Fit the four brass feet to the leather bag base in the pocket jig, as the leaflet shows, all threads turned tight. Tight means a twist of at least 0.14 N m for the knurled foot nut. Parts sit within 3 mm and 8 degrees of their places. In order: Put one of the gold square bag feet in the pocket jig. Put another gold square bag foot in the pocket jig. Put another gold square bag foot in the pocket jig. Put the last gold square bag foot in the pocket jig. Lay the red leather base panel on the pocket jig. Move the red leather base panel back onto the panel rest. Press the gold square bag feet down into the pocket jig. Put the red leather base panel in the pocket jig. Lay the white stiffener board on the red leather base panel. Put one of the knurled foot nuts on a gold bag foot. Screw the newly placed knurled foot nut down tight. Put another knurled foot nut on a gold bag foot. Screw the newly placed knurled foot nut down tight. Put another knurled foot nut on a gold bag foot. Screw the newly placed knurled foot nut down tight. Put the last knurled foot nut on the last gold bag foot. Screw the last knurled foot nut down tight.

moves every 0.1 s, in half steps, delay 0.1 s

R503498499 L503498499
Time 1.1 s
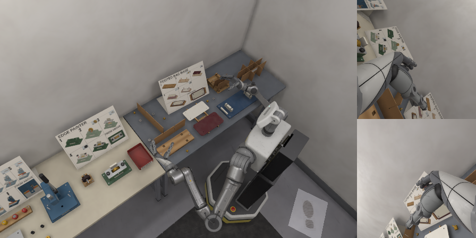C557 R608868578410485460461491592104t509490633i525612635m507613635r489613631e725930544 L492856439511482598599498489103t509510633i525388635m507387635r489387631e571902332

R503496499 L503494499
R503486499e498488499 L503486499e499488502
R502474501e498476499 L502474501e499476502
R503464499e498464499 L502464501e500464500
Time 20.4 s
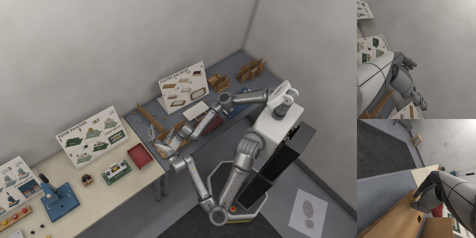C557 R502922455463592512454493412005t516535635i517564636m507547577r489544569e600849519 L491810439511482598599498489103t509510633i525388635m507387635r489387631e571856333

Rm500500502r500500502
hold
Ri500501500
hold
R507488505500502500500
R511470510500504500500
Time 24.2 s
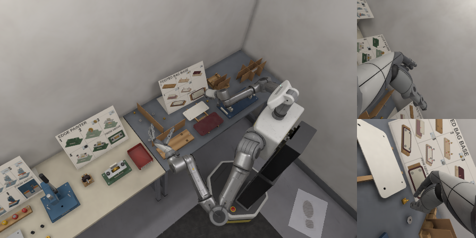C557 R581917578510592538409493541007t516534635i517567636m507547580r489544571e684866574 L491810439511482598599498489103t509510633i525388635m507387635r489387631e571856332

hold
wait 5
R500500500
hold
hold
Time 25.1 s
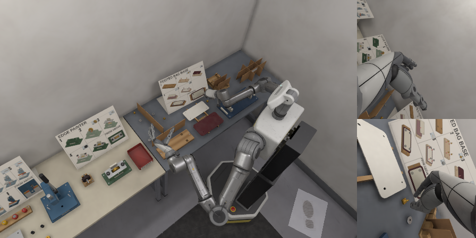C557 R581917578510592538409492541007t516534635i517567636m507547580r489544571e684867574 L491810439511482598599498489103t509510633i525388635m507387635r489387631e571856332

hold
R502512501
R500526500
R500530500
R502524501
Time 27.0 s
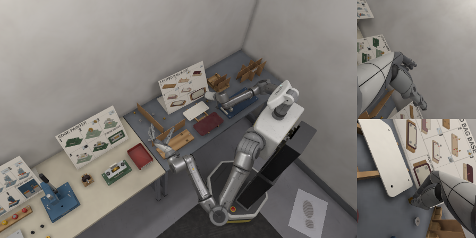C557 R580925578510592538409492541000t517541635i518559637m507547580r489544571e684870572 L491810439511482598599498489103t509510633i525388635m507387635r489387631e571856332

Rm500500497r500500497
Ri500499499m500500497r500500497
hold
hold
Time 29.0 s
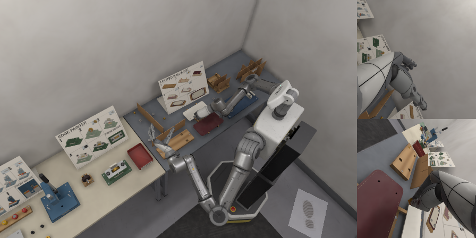C557 R555911523475592531413493451000t517539635i518556636m507547576r489545567e657860574 L491810439511482598599498489103t509510633i525388635m507387635r489387631e571856332

R462498402498454499500
R462498402497454501500
R463496406497454501500
R467496414498458499500
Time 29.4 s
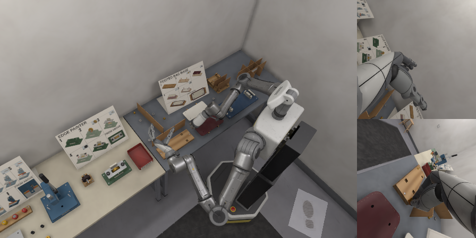C557 R546911502467592521434493425000t517539635i518556636m507547576r489545567e640854570 L491810439511482598599498489103t509510633i525388635m507387635r489387631e571856332

R471498426498464499500e420444468
R478502441498472499500e435452469
R485510463497480501500
R492516480499488502500
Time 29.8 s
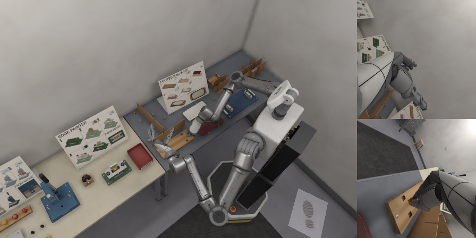C557 R537911484462592510459493409000t517539635i518556636m507547576r489545567e624844564 L491810439511482598599498489103t509510633i525388635m507387635r489387631e571856333

R499510491
hold
hold
hold
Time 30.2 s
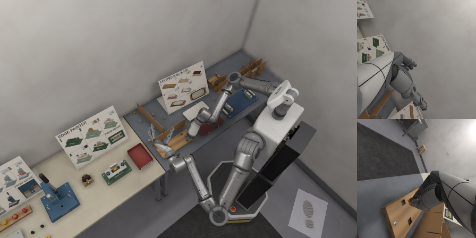C557 R536913481461592508464493407000t517539635i518556636m507547576r489545567e621843562 L491810439511482598599498489103t509510633i525388635m507387635r489387631e571856333

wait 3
R502510501500504500500
R504522499500506500500
R504524499
R503520499
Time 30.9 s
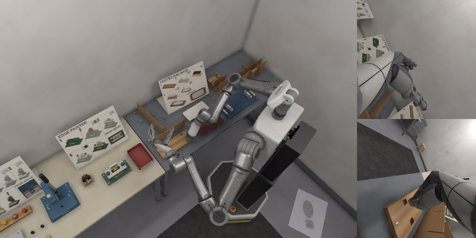C557 R536916481461592509462493408000t517539635i518556636m507547576r489545567e622846561 L491810439511482598599498489103t509510633i525388635m507387635r489387631e571856332

R503516499
R502512501
R504510501
R504508501
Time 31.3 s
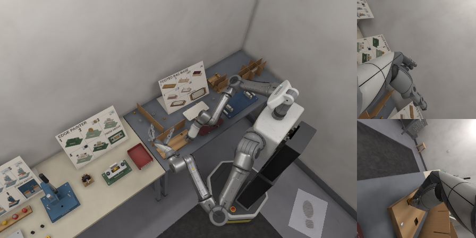C557 R536920481461592509462493408000t517539635i518556636m507547576r489545567e623849559 L491810439511482598599498489103t509510633i525388635m507387635r489387631e571856332

R502508501
R502506501
hold
hold
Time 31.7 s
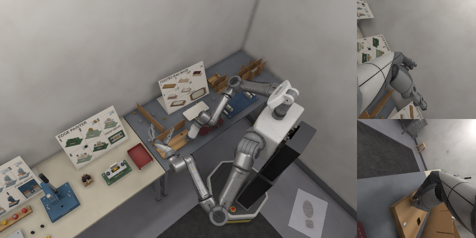C557 R536922481461592509462493408000t517539635i518556636m507547576r489545567e623851559 L491810439511482598599498489103t509510633i525388635m507387635r489387631e571856332

Rt501505499
Rt501502500
Rt500499500i500501500
hold
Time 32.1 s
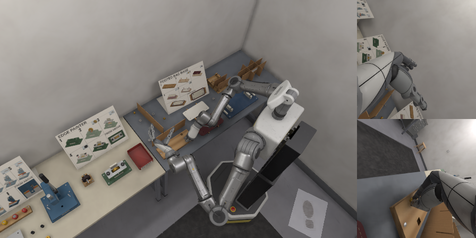C557 R536922481461592509462493408000t516538635i518555635m507547576r489545567e623851559 L491810439511482598599498489103t509510633i525388635m507387635r489387631e571856332

Rt500499500i500502501
Ri499503501
Rt500498499i499506501
Rt499494499i498512501m500500501r500500501
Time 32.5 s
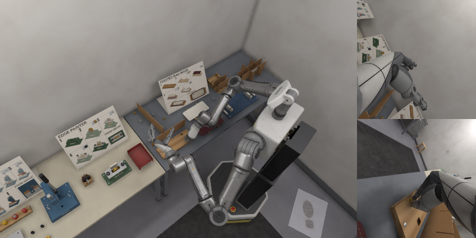C557 R536922481461592509462493408000t516537635i518557636m507547576r489545567e623851559 L491810439511482598599498489103t509510633i525388635m507387635r489387631e571856332

Rt498490499i498513500m500500503r500499503
Rt499494500i499511500m500500504r500499504
R503498499t500499500
Rt500503500i500501499r500500502
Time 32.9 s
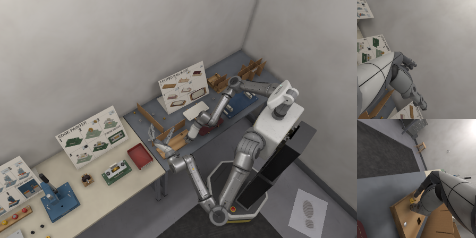C557 R536922481461592509462493408013t515529634i517568636m507547579r489544570e623851559 L491810439511482598599498489103t509510633i525388635m507387635r489387631e571856333

R503496499i500499499
R504484501t500502500
R504470499t500502500
R512458491
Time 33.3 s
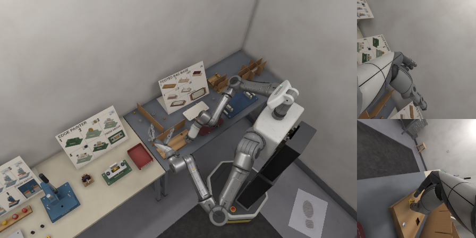C557 R536920481461592509462493408009t515532634i517567635m507547580r489544571e623850559 L491810439511482598599498489103t509510633i525388635m507387635r489387631e571856332

R521452478t500502500
R535464459
R546480446
R535492461
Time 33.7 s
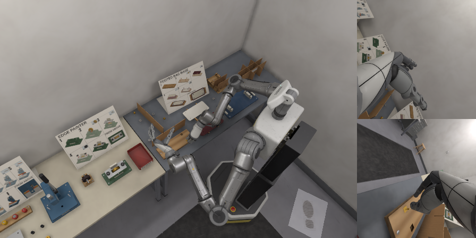C557 R541912474461592509462493408007t516534634i517567635m507547580r489544571e623848560 L491810439511482598599498489103t509510633i525388635m507387635r489387631e571856332

R515498486
hold
hold
R502498501
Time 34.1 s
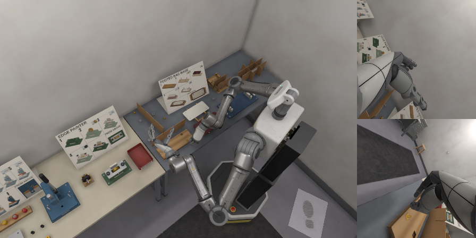C557 R544912471461592509462493408007t516534634i517567635m507547580r489544571e624852559 L491810439511482598599498489103t509510633i525388635m507387635r489387631e571856333

B501504502
B502512505
B504521509
B506529513
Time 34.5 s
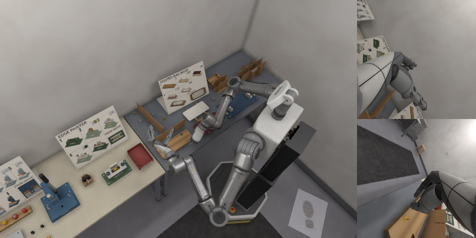C557 R541912468461592508463492408007t516534634i517567635m507547580r489544571e621851557 L490809436510483598599498490103t509510633i525388635m507387635r489387631e570856330

B508537517
B509543520
B510549522
B510555524
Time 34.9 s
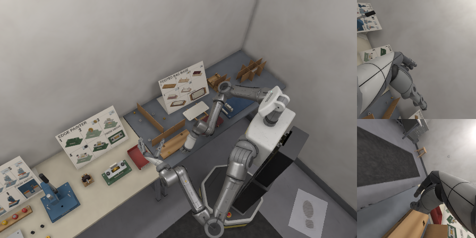C557 R526912451461592506468493406007t516534634i517567635m507547580r489544571e604851546 L476810416504482598600498495103t509510633i525388635m507387635r489387631e563856317

B511559526
B512561528
B512563529
B512563528
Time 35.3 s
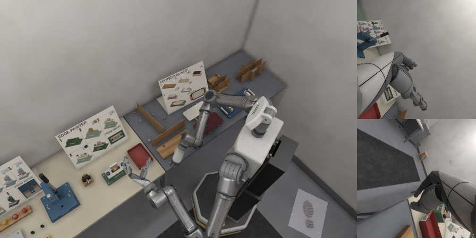C557 R506912424460592503475493403007t516534634i517567635m507547580r489544571e576851525 L458810385497482598600498503103t509510633i525388635m507387635r489387631e554856294

B511562527
B511559527
B511556526
B510552523
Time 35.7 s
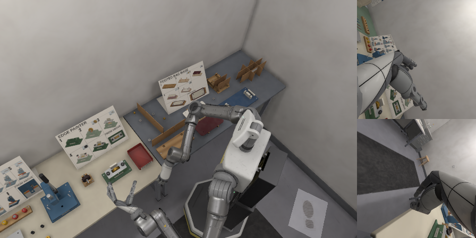C557 R487912395460592500483493402007t516534634i517567635m507547580r489544571e549851501 L443810352489482598599498511103t509510633i525388635m507387635r489387631e545856269

B509546520
B508539518
B507532515
B505524511
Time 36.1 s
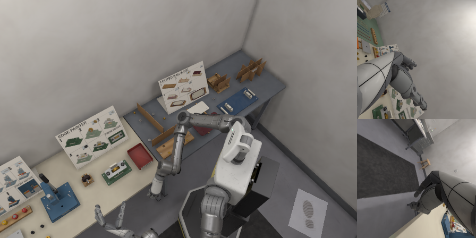C557 R475912373461592498489493401007t516534634i517567635m507547580r489544571e530851482 L433810328483482597599498517103t509510633i525388635m507387635r489387631e540856250

B503515507
B501507503
hold
hold
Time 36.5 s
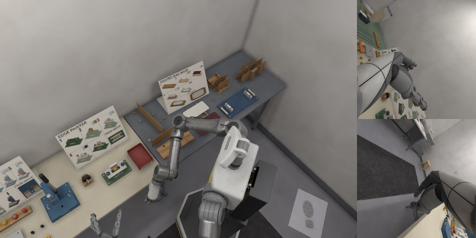C557 R472912366461592497491493401007t516534634i517567635m507547580r489544571e523851474 L431810320481482597598498518103t509510633i525388635m507387635r489387631e539856243

hold
hold
hold
hold
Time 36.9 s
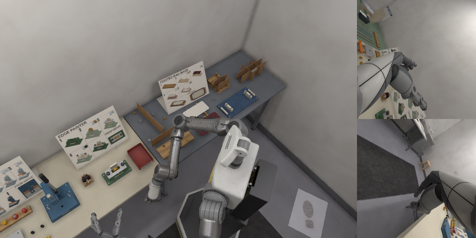C557 R472912367460592497491493401007t516534634i517567635m507547580r489544571e523851474 L431810321481482597598498518103t509510633i525388635m507387635r489387631e539856242

hold
hold
hold
hold
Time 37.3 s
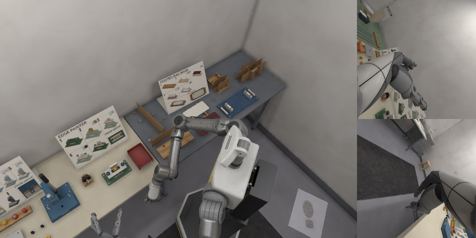C557 R472912367460592497491493401007t516534634i517567635m507547580r489544571e523851474 L431810321481483597598498518103t509510633i525388635m507387635r489387631e539856242

R503480510
R507464524500502500500
R511462555500506500500
R516472582500508500500
R515480601500510500500
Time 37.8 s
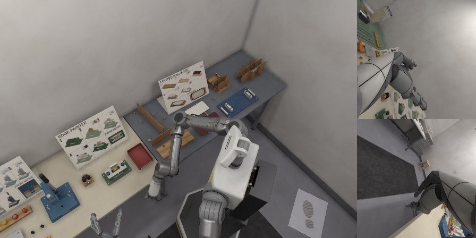C557 R473906372460592498489493401007t516534634i517567635m507547580r489544571e524848480 L431810321481482597598498518103t509510633i525388635m507387635r489387631e539856242

R517486608500510500500
R517488610500510500500
R515488609500510500500
R514488611500512500500
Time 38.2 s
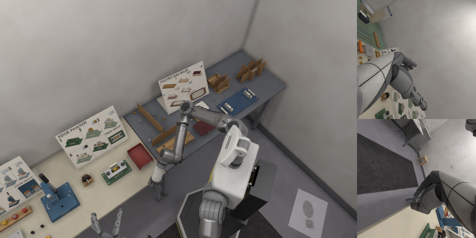C557 R477903394460592500482492402007t516534634i517567635m507547580r489544571e536844498 L431810321481482597598498518103t509510633i525388635m507387635r489387631e539856242

R515488609500512500500
R514486611503510499500
R512486610503510499500
R513486608500512500500
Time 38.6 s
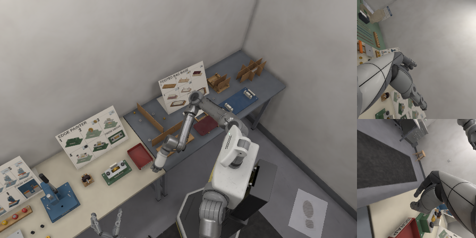C557 R480900418460592504474492404007t516534634i517567635m507547580r489544571e551837513 L431810321481482597598498518103t509510633i525388635m507387635r489387631e539856242

R513486608500512500500
R512486610500512500500
R512488610500510500500e561436538
R512488610501510498500e556432533
